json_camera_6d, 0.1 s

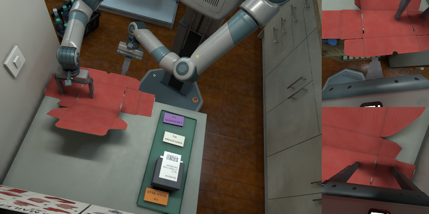R -407 -67 1134, -16 51 84, -98 -15 -10, 128. L -204 -177 1255, -36 77 53, -93 -28 -23, 0. Base. Camera 1909, 15 -43 -89
{"right": {"position": [-0.407, -0.067, 1.134], "rotation": [-0.074, 0.846, -0.528, -0.984, -0.147, -0.098], "gripper": 0.128}, "left": {"position": [-0.204, -0.177, 1.255], "rotation": [0.028, 0.573, -0.819, -0.934, -0.277, -0.226], "gripper": 0.000}, "base": [0.000, 0.000, 0.000]}

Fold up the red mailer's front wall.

{"right": {"position": [-0.408, -0.064, 1.150], "rotation": [-0.084, 0.849, -0.521, -0.983, -0.155, -0.094], "gripper": 0.128}, "left": {"position": [-0.204, -0.176, 1.241], "rotation": [0.028, 0.573, -0.819, -0.934, -0.277, -0.225], "gripper": 0.000}, "base": [0.000, 0.000, 0.000]}
